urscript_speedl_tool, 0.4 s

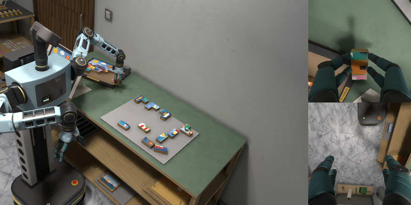R -241 1011 923, 0 100 0, 57 0 82, 112, tips 19 -66 131, 19 66 131, -19 66 131, -19 -66 131. L -99 1220 1862, 0 100 -1, -2 -1 -100, 34, tips 19 25 131, 19 -25 131, -19 -26 131, -19 25 131. Base. Camera 1301, 9 59 80, 99 -15 0

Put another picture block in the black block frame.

speedl(in_tool([0.000, 0.000, 0.000, 0.00, 0.00, 0.00]), a=5) # right
rq_move(0) # right
set_thumb([0.000, 0.000, 0.000]) # right
set_index([0.000, 0.000, 0.000]) # right
set_middle([0.000, 0.000, 0.000]) # right
set_ring([0.000, 0.000, 0.000]) # right
speedl(in_tool([-0.178, -0.203, 0.012, 0.01, 0.00, 0.58]), a=5) # left
rq_move(210) # left
set_thumb([0.000, 0.000, 0.000]) # left
set_index([0.000, 0.000, 0.000]) # left
set_middle([0.000, 0.000, 0.000]) # left
set_ring([0.000, 0.000, 0.000]) # left
set_base([0.000, 0.000, 0.000])
